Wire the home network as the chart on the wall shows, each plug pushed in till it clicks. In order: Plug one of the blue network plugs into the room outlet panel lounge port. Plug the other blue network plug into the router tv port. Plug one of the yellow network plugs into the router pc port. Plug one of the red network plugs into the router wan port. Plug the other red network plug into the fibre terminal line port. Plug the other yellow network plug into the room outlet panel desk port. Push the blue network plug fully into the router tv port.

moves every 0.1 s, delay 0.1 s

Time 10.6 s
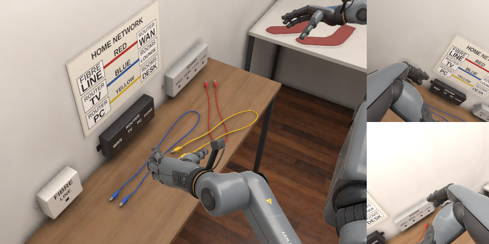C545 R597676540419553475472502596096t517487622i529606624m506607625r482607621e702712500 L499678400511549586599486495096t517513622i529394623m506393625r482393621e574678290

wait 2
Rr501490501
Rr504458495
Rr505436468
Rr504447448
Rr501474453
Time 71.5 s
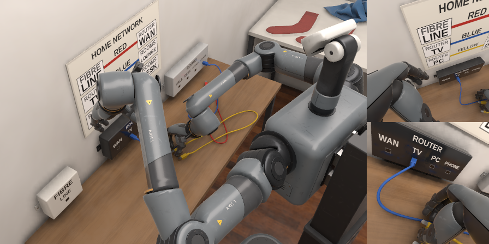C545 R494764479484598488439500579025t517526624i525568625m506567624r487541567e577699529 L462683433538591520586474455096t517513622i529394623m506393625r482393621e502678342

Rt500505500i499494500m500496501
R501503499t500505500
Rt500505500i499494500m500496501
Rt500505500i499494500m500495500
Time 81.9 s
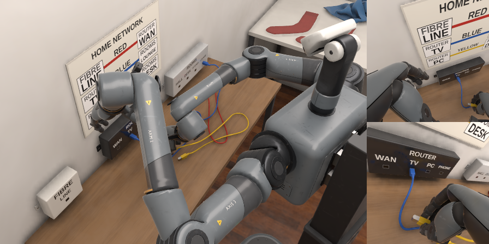C545 R489751468485598484470511595006t516535623i524556625m506557624r487542556e564694517 L462683433538591520586474455096t517513622i529394623m506393625r482393621e502678342

R499476507486509494500e504483509
R500477507485510495500e504486508
R500480507485510495500e506494509
R500485508485510496500e507503509
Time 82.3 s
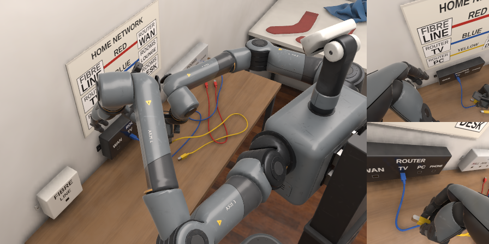C545 R489741471489593465486533593006t516535623i524556625m506557624r486543556e566689520 L462683433538591520586474455096t517513622i529394623m506393625r482393621e502678342

R501491507485510496500
R501496507485510497500
R501499507485509498500
R501500507485509498500
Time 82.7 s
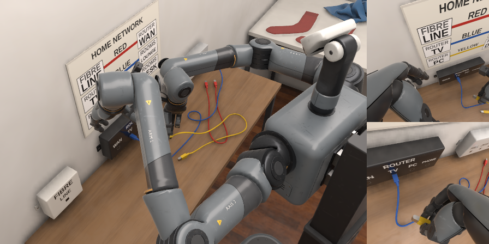C545 R489737473487584447501554584006t516535623i524556625m506557624r486543556e570694524 L462683433538591520586474455096t517513622i529394623m506393625r482393621e502678342

R501500506484510498500
R502500506484510499500
R502499507485510500500
R502499507485510501500
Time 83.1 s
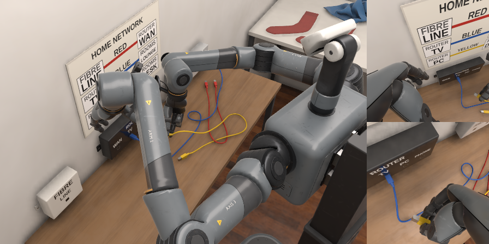C545 R489737475480570431513572568005t516535623i524556625m506557624r486543556e575701528 L462683433538591520586474455096t517513622i529394623m506393625r482393621e502678342

R502500506484510501500
R502500506484509501500
R502500506485509502500
R502502505485510503500
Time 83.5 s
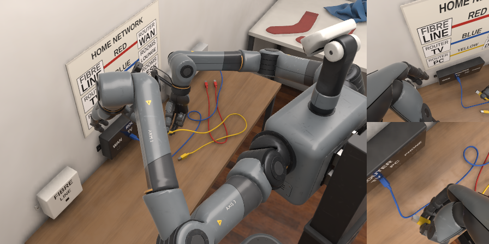C545 R490736478468552421521585548005t516535623i524556625m506557624r486543556e583709531 L462683433538591520586474455096t517513622i529394623m506393625r482393621e502678342

R502506505485510503500
R502510506485510504500
R502515505485510505500
R502520505485510505500
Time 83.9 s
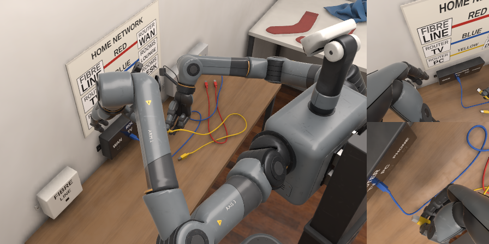C545 R490738480453531418521595524005t516535623i524556625m506557624r486543556e592720532 L462683433538591520586474455096t517513622i529394623m506393625r482393621e502678342

R503523505485510505500
R503523505486510506500e527534488
R502521504487509506500
R502519503489507505500
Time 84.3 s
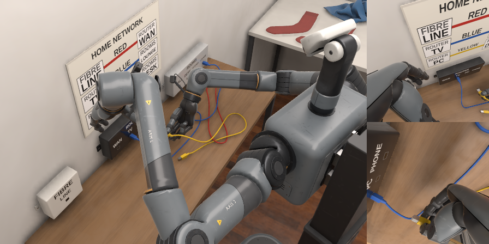C545 R490747482440510421515599501005t516535623i524556625m506557624r486543556e603734527 L462683433538591520586474455096t517513622i529394623m506393625r482393621e502678342

R501514503492506504500
R500509501495504503500
R500504500
hold
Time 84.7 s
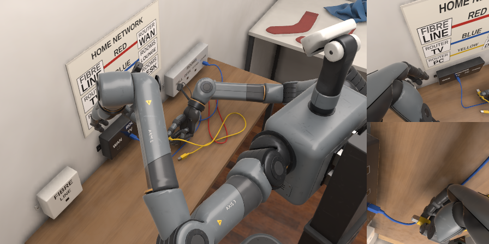C545 R490752483434498425509599489005t516535623i524557625m506557624r486543556e608739524 L462683433538591519586474455096t517513622i529394623m506393625r482393621e502678342

hold
R494500504
R487501509500501500500
R481502512501501500500
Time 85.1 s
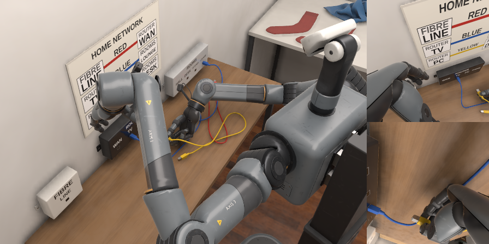C545 R489752484434498425509599489005t516535623i524557625m506557624r486543556e605738524 L462683433538591519586474455096t517513622i529394623m506393625r482393621e502678342

R478503515501501500500
R477503515501501499500
R479503514501502499500
R482501512
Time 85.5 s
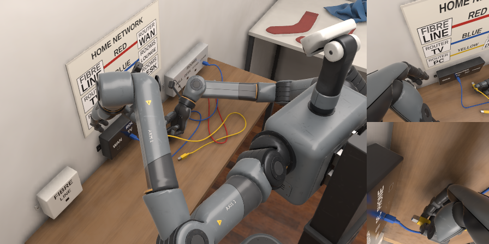C545 R479754490433499426510599490005t516535623i524557625m506557624r486543556e597735523 L462683433538591519586474455096t517513622i529394623m506393625r482393621e502678342

R485501510
R488500508
R491500506
R493500505
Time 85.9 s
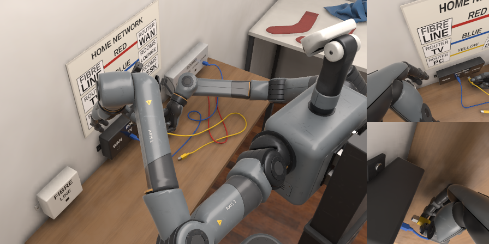C545 R473754494432499427509599490005t516535623i524557625m506557624r486543556e591732522 L462683433538591519586474455096t517513622i529394623m506393625r482393621e502678342

R494500504
R495500503
R496500503
R496499502
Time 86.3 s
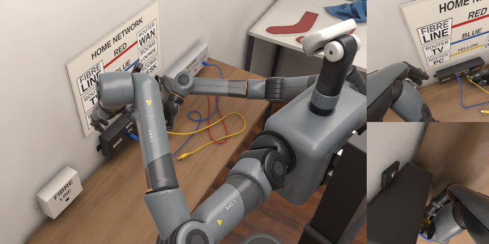C545 R471754496432499427509599490005t516535623i524557625m506557624r486543556e589731522 L462683433538591520586474455096t517513622i529394623m506393625r482393621e502678342

R496500502
R497500502
R497500503
hold
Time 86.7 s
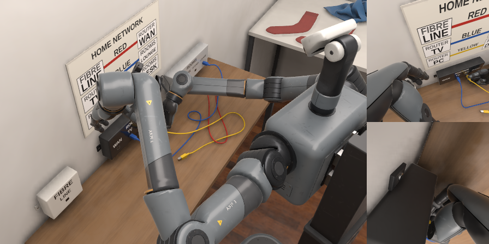C545 R470754496432500427510599491005t516535623i524556625m506557624r486543556e587730521 L462683432538591520586474455096t517513622i529394623m506393625r482393621e502678342

hold
hold
hold
R498500501t505528488i499483493m500487494
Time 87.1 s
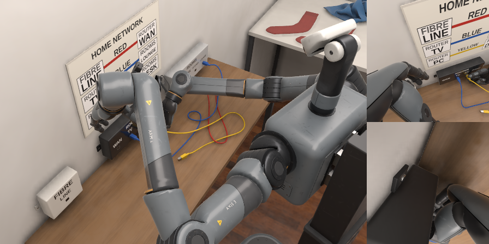C545 R469754497432500427509599491005t516535623i524556625m506557624r486543556e587730521 L462683432538591520586474455096t517513622i529394623m506393625r482393621e502678342

R497500502t505530487i498482492m500486493
R496500503t505531486
hold
R499499502m500485492
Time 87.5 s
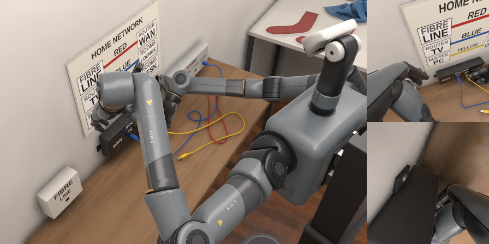C545 R469754497432500426510599491005t515535623i524556625m506558624r486543556e586729521 L462683432537591520586474455096t517513622i529394623m506393625r482393621e502678342

R501499501t505523491i499486495m500488495
Rt501508498i500495499m500496499
R500500500t499500500i500501500m500501500
Rt499499500m500501500
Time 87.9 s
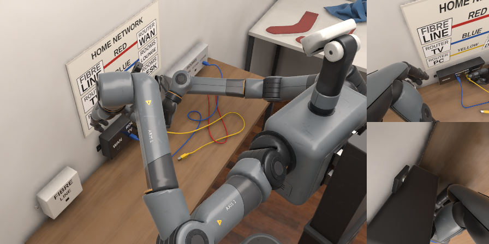C545 R469754497432500427510599491007t515534623i524557626m506558625r486543556e587730521 L462683433538591520586474455096t517513622i529394623m506393625r482393621e502678342

Rt500498499i500502499m500502499
Rt500498499i500502499m500502499
Rt500495500i501507500m500506500r500499502
Rt501495501i501507500m500506500r500499505
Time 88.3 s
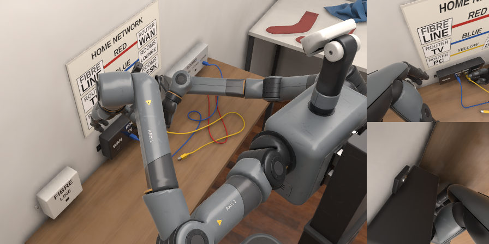C545 R469754497432500427509599490013t515531623i525561625m506562624r486543556e587730521 L462683433538591519586474455096t517513622i529394623m506393625r482393621e502678342

Rt501497501i500505500m500503501r500499505
Rt501500500r500499505
R501500500500501500500t501501500i500499500m500499500r500499505
R502500500501505500500i500499500r500499505
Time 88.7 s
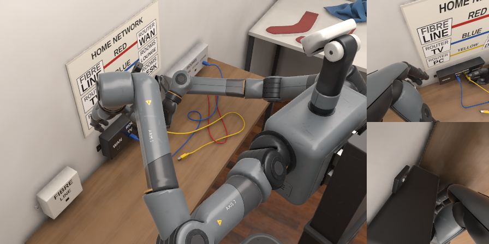C545 R469754497431499427509599490020t516529623i525565625m506565625r487541563e587730521 L462683433538591520586474455096t517513622i529394623m506393625r482393621e502678342

R503500499503510499500
R504500498504514498500
R505499498503515499500
R504500498502513499500
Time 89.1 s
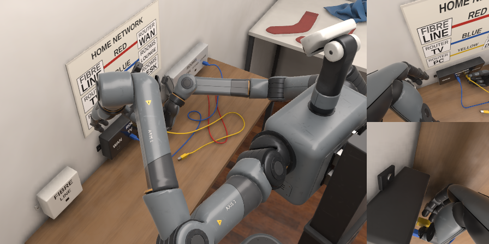C545 R470754497419504441509599493019t517529623i525565625m506564624r487541566e594732524 L462683433538591520586474455096t517513622i529394623m506393625r482393621e502678342

R503500499502509499500
R501500499501505499500
hold
hold
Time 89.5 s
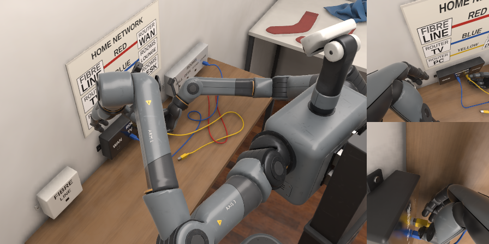C545 R470754497414506449510599494019t517529623i525565625m506564624r487541566e596732526 L462683433538591519586474455096t517513622i529394623m506393625r482393621e502678342

Rt500502500i500496500m500497500
Rt500505500i499494500m500495500
hold
Rt500504500i499494500m500495500
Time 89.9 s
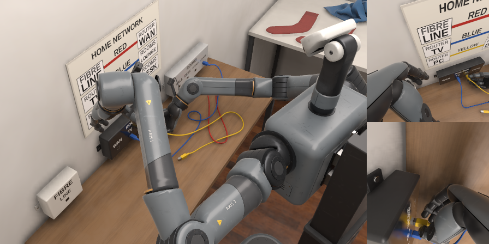C545 R470754497414506449510599494011t517532624i525560625m506560625r487541566e596732526 L462683433538591519586474455096t517513622i529394623m506393625r482393621e502678342

Rt500499500i499494500m500495500
Ri499493500m500495500
Rt501507498i500495498m500497498
Rt502521494i499490496m500492496r500500498
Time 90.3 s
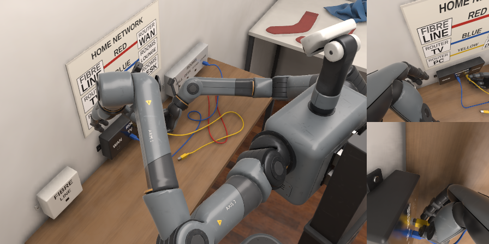C545 R470755497414506449510599494008t516531624i524555626m506556625r487541566e596732526 L462683433538591519586474455096t517513622i529394623m506393625r482393621e502678342

Rt504532487i499485492m500488493r500500497
Rt505534485i499483492m500486493
Rr500500497
Rr500500497
hold
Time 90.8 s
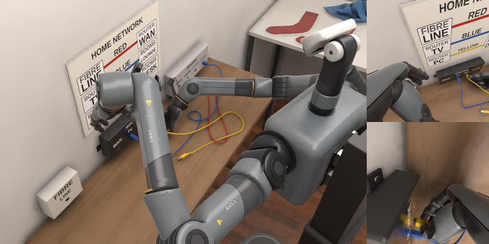C545 R470754497414506449510599494005t516534623i524556625m506556624r487541563e596732526 L462683433538591520586474455096t517513622i529394623m506393625r482393621e502678342

Ri499482492r500500497
hold
Rt505533485m500485492r500501497
R499499502t505534484i498481492
R497499503
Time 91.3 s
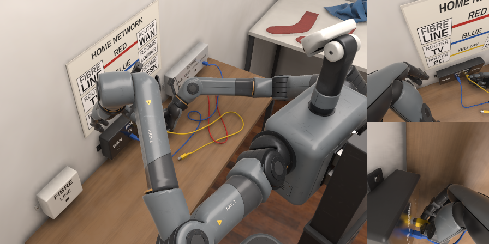C545 R470754497414506449510599494005t515535623i524556625m506556624r487542558e596732526 L462683433538591520586474455096t517513622i529394623m506393625r482393621e502678342

R495498504t506534484m500484492r500501498
R494497505
R492496505
R491496505
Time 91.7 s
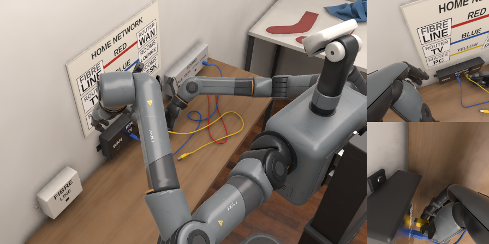C545 R470754497415506448511599494004t515535623i524556625m506556624r486542556e595731525 L462683432537591520586474455096t517513622i529394623m506393625r482393621e502678342

R490496504
R491497502
R492497501
hold
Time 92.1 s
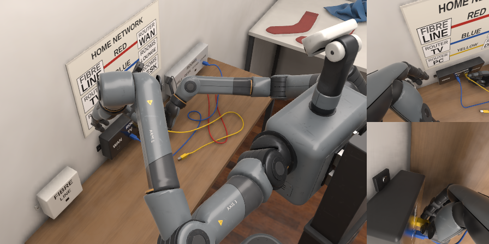C545 R469754498415506448511599494004t515536623i524556626m506556624r486542556e594731525 L462682433537591520586474455096t517513622i529394623m506393625r482393621e502678342

R492497502
R492497503e497501497
hold
hold
